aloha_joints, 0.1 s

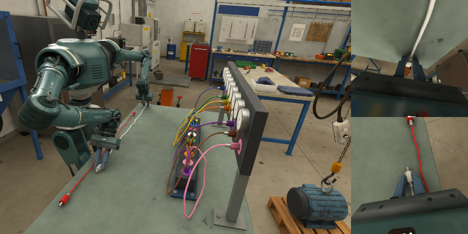R joints 72 65 -111 133 51 -104 164, 267 -358 17, -4 -57 -82, -100 -1 6, 19. L joints 81 63 -121 136 52 -98 -8, 258 340 15, 0 52 -86, -100 -1 0, 19. Torso joints 480. Base. Camera 633 -965 562, -11 90 -42, 99 15 7
[1.409, 1.107, -2.120, 2.380, 0.904, -1.710, -0.139, 0.17, 1.263, 1.137, -1.939, 2.316, 0.898, -1.809, 2.857, 0.17, 0.480, 0.000, 0.000, 0.000]

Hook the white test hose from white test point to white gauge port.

[1.419, 1.111, -2.107, 2.392, 0.911, -1.715, -0.128, 0.00, 1.278, 1.142, -1.927, 2.324, 0.911, -1.821, 2.840, 0.00, 0.480, 0.000, 0.000, 0.000]
